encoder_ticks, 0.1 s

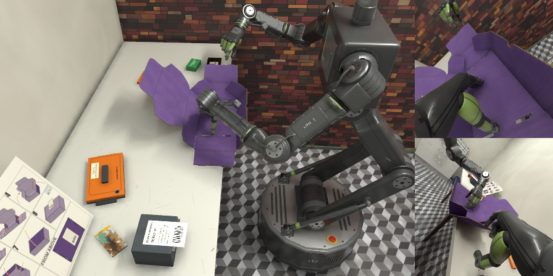R joints 16 48 4 101 98 -79 -61, 454 -288 925, 26 30 -92, 29 88 37, 41, tips 15 8 117, 15 86 118, 6 43 74, -10 40 66, -21 39 59. L joints 44 19 -42 81 71 -80 -51, 493 41 815, 2 -2 -100, -3 100 -2, 96, tips 15 11 123, 21 -105 125, 4 -106 125, -13 -107 122, -28 -104 102. Torso joints 394. Base. Camera 379 1098 1711, 10 -73 -68, -99 -11 -2
2227,2594,2089,3194,3162,1153,1357,41,15,8,117,15,86,118,6,43,74,-10,40,66,-21,39,59,2552,2268,1574,2975,2856,1139,1467,96,15,11,123,21,-105,125,4,-106,125,-13,-107,122,-28,-104,102,394,0,0,2048

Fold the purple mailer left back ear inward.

2229,2594,2087,3192,3162,1152,1358,51,17,-1,123,17,96,125,5,48,97,-10,37,79,-21,36,65,2547,2266,1565,2961,2850,1138,1459,86,14,7,123,21,-106,124,5,-97,128,-13,-107,122,-28,-104,102,394,0,0,2048
